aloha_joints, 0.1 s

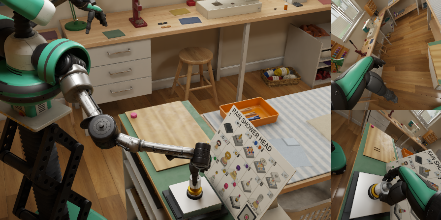R joints -42 54 65 55 97 -93 -96, 123 -708 137, 0 1 -100, 84 55 0, 36, tips 15 20 124, 24 71 126, 6 72 125, -10 40 66, -21 40 59. L joints 77 35 -53 117 54 -108 62, 454 88 404, 0 0 -100, -100 0 0, 96, tips 15 12 123, 21 -106 124, 4 -106 125, -13 -107 122, -28 -104 102. Torso joints 389. Base. Camera -844 -1313 1189, 66 50 -56, 61 -80 0
[1.339, 0.619, -0.917, 2.038, 0.948, -1.884, 1.077, 1.00, 0.015, 0.012, 0.123, 0.021, -0.106, 0.124, 0.004, -0.106, 0.125, -0.013, -0.107, 0.122, -0.028, -0.104, 0.102, -0.732, 0.948, 1.143, 0.967, 1.690, -1.629, -1.684, 0.38, 0.015, 0.020, 0.124, 0.024, 0.071, 0.126, 0.006, 0.072, 0.125, -0.010, 0.040, 0.066, -0.021, 0.040, 0.059, 0.389, 0.000, 0.000, 0.000]

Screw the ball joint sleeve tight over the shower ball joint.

[1.339, 0.620, -0.917, 2.039, 0.948, -1.884, 1.077, 1.00, 0.015, 0.012, 0.123, 0.021, -0.106, 0.124, 0.004, -0.106, 0.125, -0.013, -0.107, 0.122, -0.028, -0.104, 0.102, -0.756, 0.841, 1.208, 1.116, 1.644, -1.509, -1.449, 0.22, 0.015, 0.029, 0.122, 0.023, 0.068, 0.125, 0.006, 0.068, 0.125, -0.010, 0.040, 0.063, -0.021, 0.040, 0.056, 0.389, 0.000, 0.000, 0.000]
